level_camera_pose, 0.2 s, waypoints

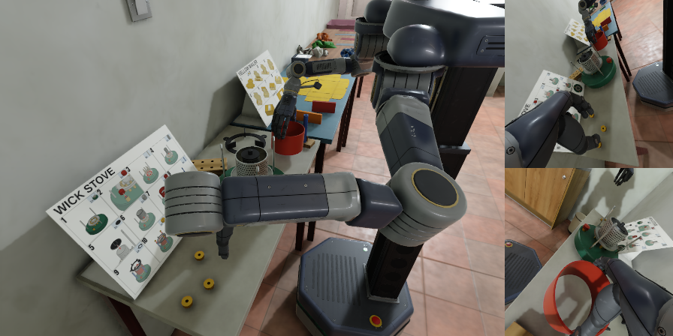R 123 575 1041, 0 100 0, -43 0 -90, 96, tips 16 -27 116, 21 120 115, 4 119 119, -13 115 116, -28 109 99. L -72 436 357, 0 100 0, 6 0 -100, 39, tips 15 -20 124, 23 -73 126, 6 -74 126, -10 -40 65, -21 -39 60. Base. Camera 700, -3 59 80, 100 4 0
R531644510500600500457500410096t500500500i500500500m500500500r500500500l500500500 L482609339500600500506500400039t500500500i500500500m500500500r500500500l500500500 B500500500

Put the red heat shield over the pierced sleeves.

R530619508500600500446500416096t496514505i499482507m501485504r501494502 L482609339500600500506500400040t499500500 B500499500
